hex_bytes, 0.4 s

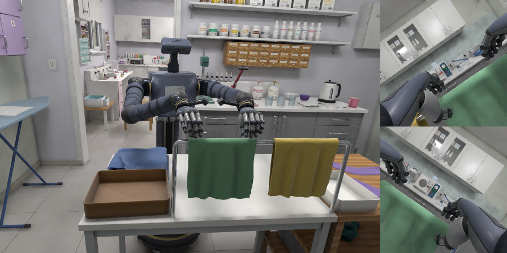R 34 289 783, 20 79 -58, 16 -61 -77, 46, tips 15 17 124, 21 77 126, 4 77 126, -12 78 121, -28 80 109. L 209 288 798, -7 79 -61, -1 61 79, 46, tips 15 -16 124, 21 -77 125, 4 -77 125, -12 -78 121, -28 -80 109. Base. Camera 614, 1 31 95, 100 -4 0

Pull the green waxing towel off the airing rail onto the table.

7E68038B58008008008628008008008008008008008008008008008008008008007EF7F88B18058157F2866800800800800800800800800800800800800800800800800800800
